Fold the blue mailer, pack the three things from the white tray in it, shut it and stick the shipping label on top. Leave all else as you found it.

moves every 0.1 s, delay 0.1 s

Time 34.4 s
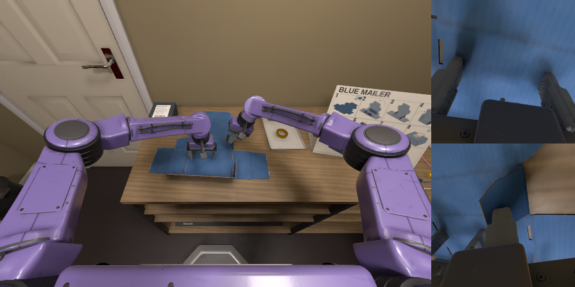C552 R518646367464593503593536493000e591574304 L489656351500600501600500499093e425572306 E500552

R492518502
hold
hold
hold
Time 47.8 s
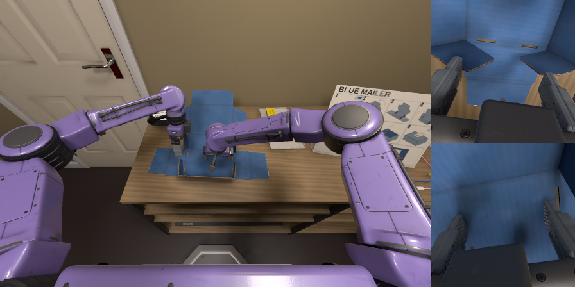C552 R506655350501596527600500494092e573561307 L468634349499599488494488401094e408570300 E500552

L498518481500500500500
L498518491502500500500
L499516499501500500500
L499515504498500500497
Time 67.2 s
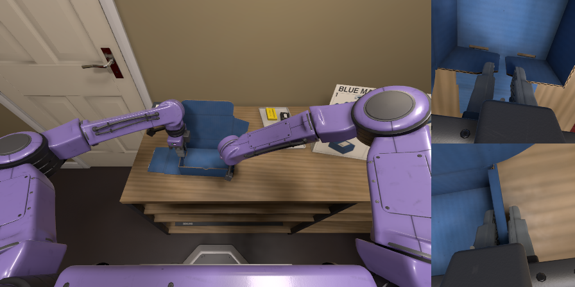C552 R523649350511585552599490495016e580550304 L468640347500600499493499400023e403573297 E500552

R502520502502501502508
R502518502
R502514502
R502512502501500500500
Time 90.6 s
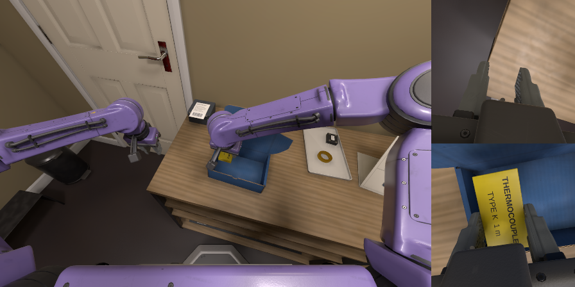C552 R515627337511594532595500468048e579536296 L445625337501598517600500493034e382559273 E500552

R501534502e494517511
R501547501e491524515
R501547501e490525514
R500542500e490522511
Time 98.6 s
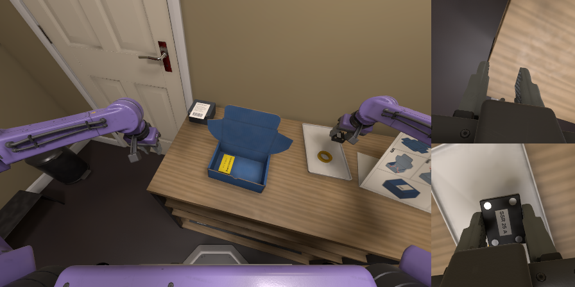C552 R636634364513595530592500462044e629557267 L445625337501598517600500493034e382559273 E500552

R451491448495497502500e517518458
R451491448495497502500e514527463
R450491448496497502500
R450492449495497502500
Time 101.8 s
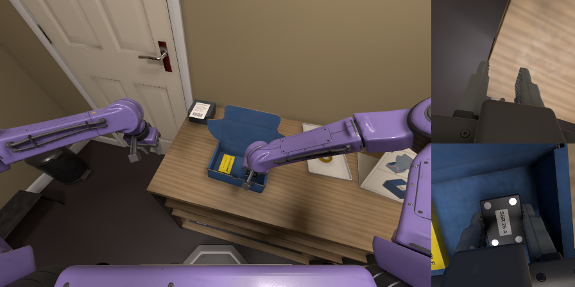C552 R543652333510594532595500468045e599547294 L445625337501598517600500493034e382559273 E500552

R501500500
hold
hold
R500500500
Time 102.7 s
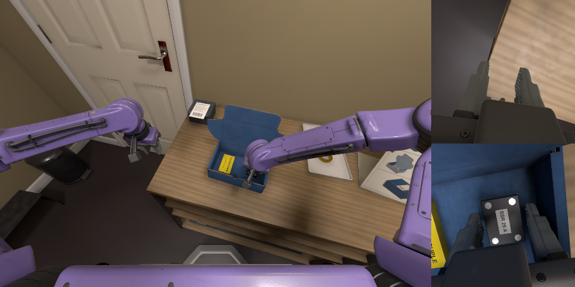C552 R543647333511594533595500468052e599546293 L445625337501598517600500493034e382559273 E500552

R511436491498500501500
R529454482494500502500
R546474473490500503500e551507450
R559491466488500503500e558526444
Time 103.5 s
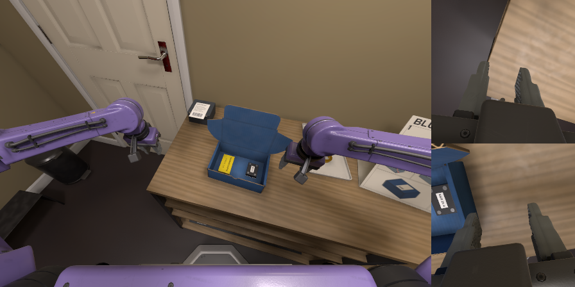C552 R572626319504599515595501469064e630550259 L445625337501598517600500493034e382559273 E500552

R563512522494499501506
R563513530495499500500
R562513532495499500506
R562512533496499500500
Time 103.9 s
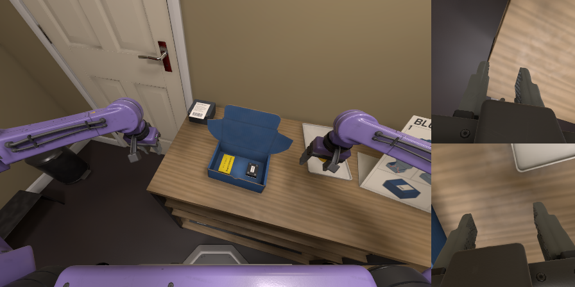C552 R596630327501600507595501470076e635561250 L445625337501598517600500493034e382559273 E500552

R562512534496499500506e494494519
R563512534497499500500e491493526
R559512532497499501500e489493529
R540508522e491494521
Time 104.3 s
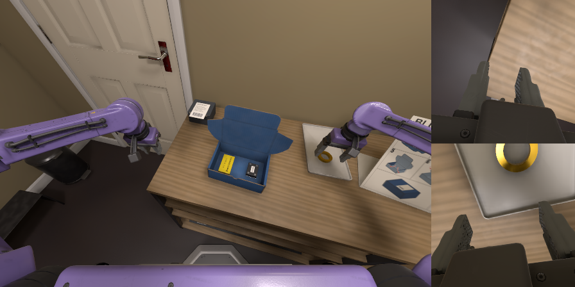C552 R618635339500600501596500471082e633559257 L445625337501598518600500493034e382559273 E500552

R519503511e496500511
Re499500502
hold
hold
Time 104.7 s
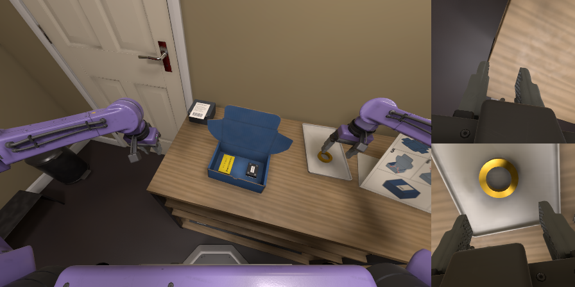C552 R626636343499600500596501472082e631558262 L445625337501598517600500493034e382559273 E500552

hold
R503514510500493500500
R505527519500486500500
R505538520500485500500
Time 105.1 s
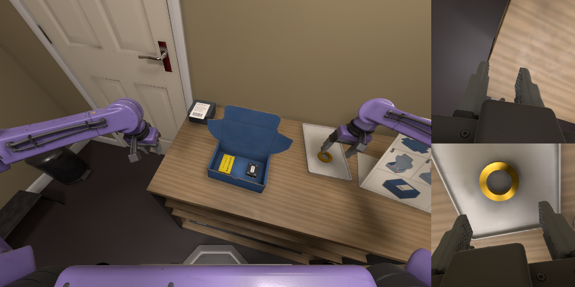C552 R626639345499600500597501476082e630558264 L445625337501598518600500493034e382559273 E500552

R504539515500490499500
R502532507500495499500
R501522502
R500511500501499500500
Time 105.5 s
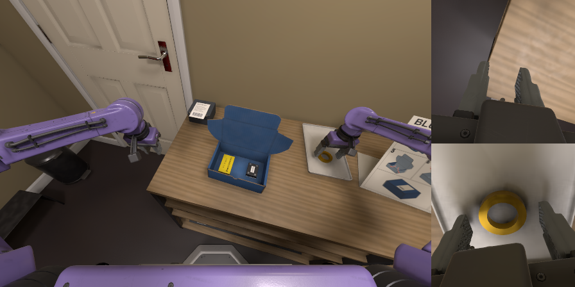C552 R627652350500600499599500488082e626561273 L445625337501598517600500493034e382559273 E500552

hold
R500501500
hold
hold
R500500500500500500497
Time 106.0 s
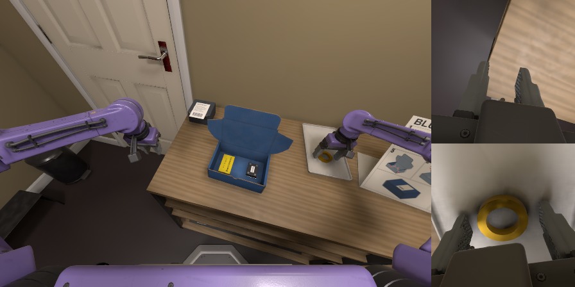C552 R627654350500600500599500489082e626562274 L445625337501598517600500493034e382559273 E500552

hold
R500500500500500500497
hold
R500500500500500500497
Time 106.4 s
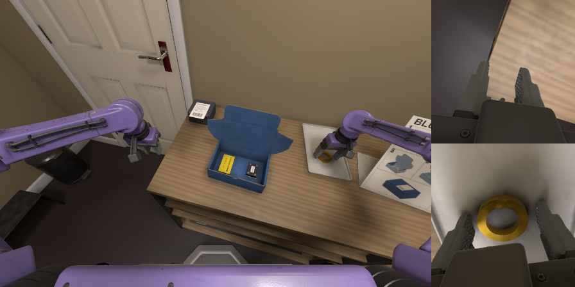C552 R627654350500600500599500489076e625562274 L445625337501598517600500493034e382559273 E500552

hold
R500500500500500500497
hold
R500499500500500500497
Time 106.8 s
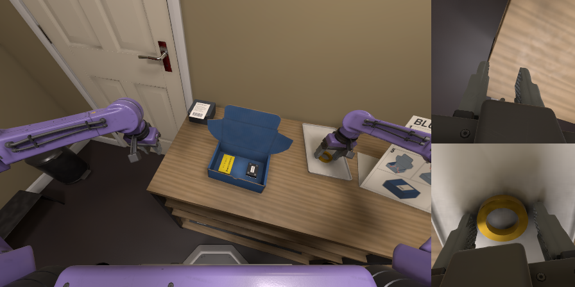C552 R627654350500600500599500489070e625562274 L445625337501598517600500493034e382559273 E500552

hold
R500500500500500500497
hold
R500500500500500500497
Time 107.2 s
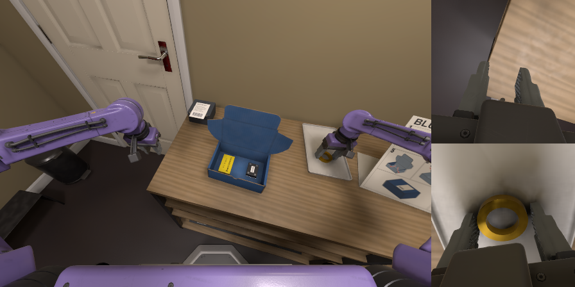C552 R627654350500600500599500489064e625562274 L445625337501598517600500493034e382559273 E500552

hold
R500500500500500500497
hold
R500500500500500500497
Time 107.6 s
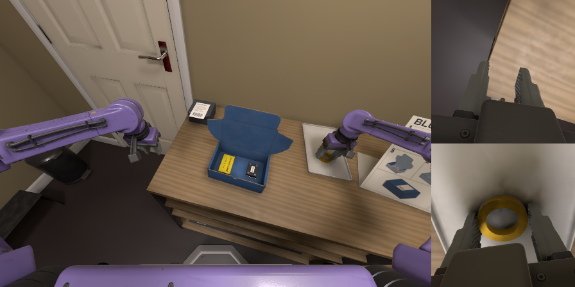C552 R627654350500600500599500489058e625562274 L445625337501598517600500493034e382559273 E500552

hold
R500499500500500500497
hold
hold
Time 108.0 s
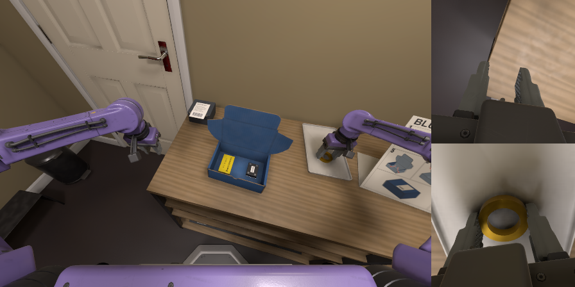C552 R627654350500600500599500489053e625562274 L445625337501598517600500493034e382559273 E500552

hold
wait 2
R497476498500499500500e506496489
R491455494500496500500
R477449484500488500500
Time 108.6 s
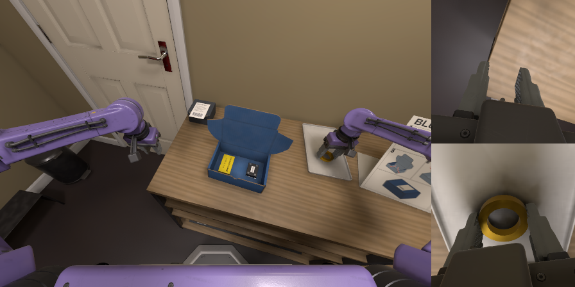C552 R627649349500600500599500489053e626561273 L445625337501598517600500493034e382559273 E500552

R461461472500480500500
R450475465500475500500
R445484462499472500500
R444488461499471500500
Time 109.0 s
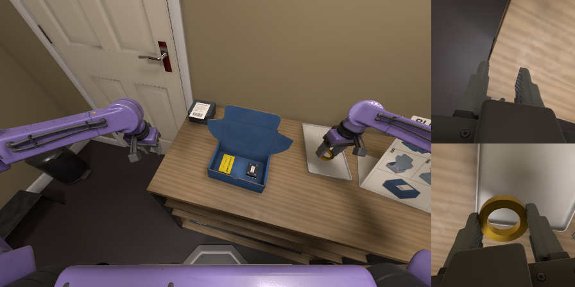C552 R613636340500600501599500514053e631558262 L445625337501598517600500493034e382559273 E500552

R443488460499471500500e508509481
R443488460499471500500
R443488461499471500500
R443489462499471501500
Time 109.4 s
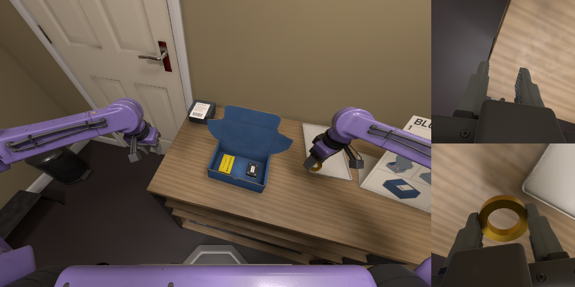C552 R592631326501600501587499549053e634560255 L445625337501598517600500493034e382559273 E500552

R441489466499471501500
R438491477499472501500
R435494491499475500500e474466542
R435498508499479500500e463466554
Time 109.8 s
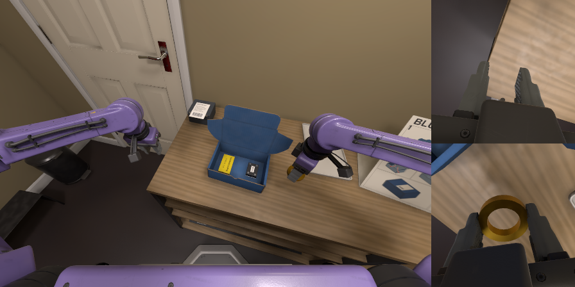C552 R571627315500600501565499576053e632555258 L445625337501598517600500493034e382559273 E500552

R435501521500482501500e455473558
R436502529500484501500e450481557
R436503531500485501500e447490553
R436503531500485501500e446497547
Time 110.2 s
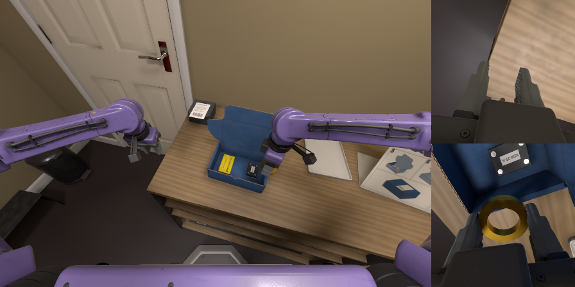C552 R548628323501600500546499589053e616544278 L445625337501598517600500493034e382559273 E500552

R440502529500486502500e449502539
R458501520500490502500e465503525
R479501509e484502511
R495501502501499501500e497502503
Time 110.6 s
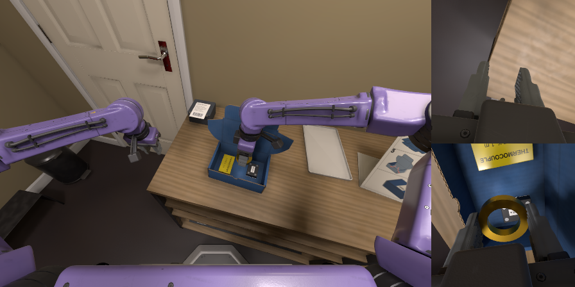C552 R529628332501600499532501595053e599544293 L445625337501598517600500493034e382559273 E500552

hold
hold
R500517500
R499534500
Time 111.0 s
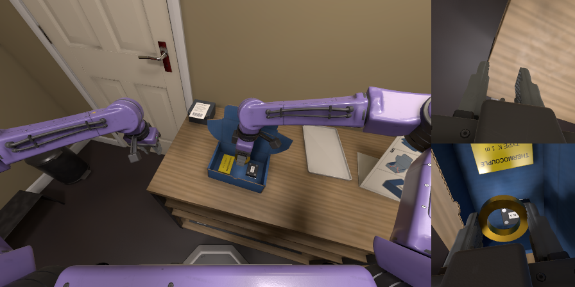C552 R528629332500600500532500595053e597544294 L445625337501598517600500493034e382559273 E500552

R500546500
R500547500e494523512
R501542500e496523510
R500535500e496520508
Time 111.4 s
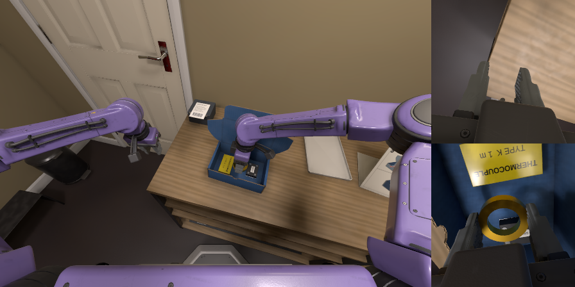C552 R528645332500600500532500595053e595550297 L445625337501598517600500493034e382559273 E500552

R500524500
R500516500
R500507500
R500503500500500500513
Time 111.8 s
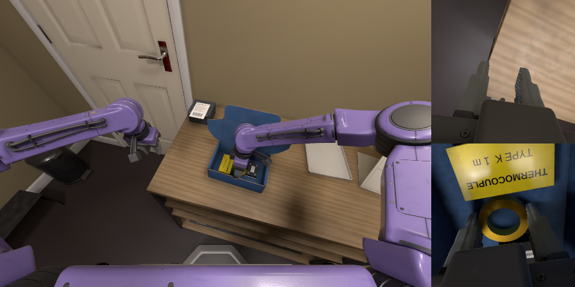C552 R528653332500600500532500595053e594556300 L445625337501598517600500493034e382559273 E500552

hold
hold
hold
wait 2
R500475500
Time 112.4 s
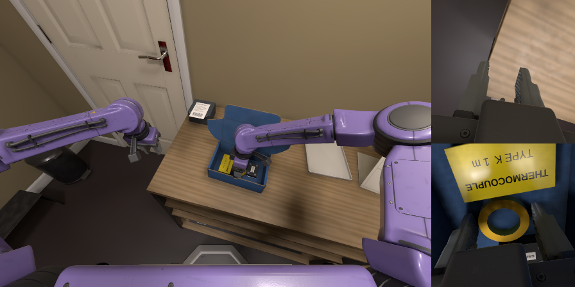C552 R528654332500600500532500595066e593556300 L445625337501598517600500493034e382559273 E500552

R500450500e509475488
R500431500501500500500e511467483
R498429499501500500497e508467483
R494429500503501499500e502466483
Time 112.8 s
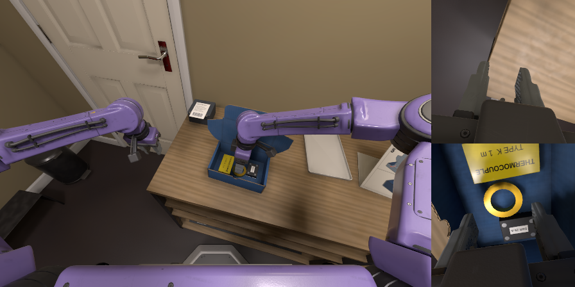C552 R528636332500600501532499595065e596549297 L445625337501598517600500493034e382559273 E500552

R490431500504501498500e495465484
R486431500506502497500e490465484
R484435500507503497500e487467484
R489456499
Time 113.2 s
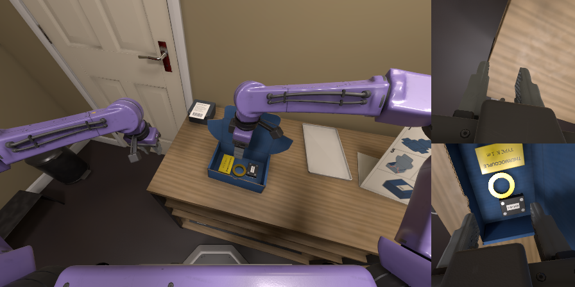C552 R524611332502600507534493594063e596537290 L445625337501598517600500493034e382559273 E500552

R495479499
hold
hold
hold
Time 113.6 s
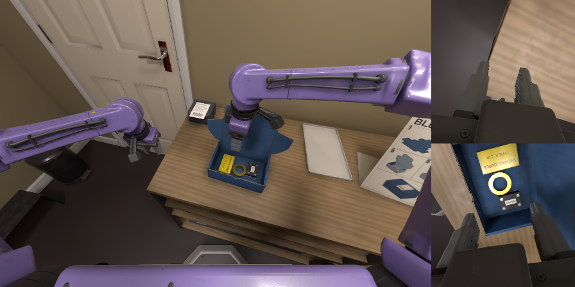C552 R522602332503599510535490593063e593531287 L445625337501598517600500493034e382559273 E500552

B500500499
B498500490
B494500473
L502499500 B491500454
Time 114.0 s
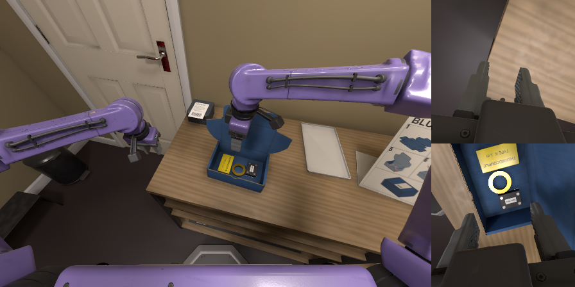C552 R523603332503599510535490593063e593531288 L445625337501598517600500493034e382559272 E500552

R503500499 B489501441
L503499500 B488501437
B488501442
B490500454
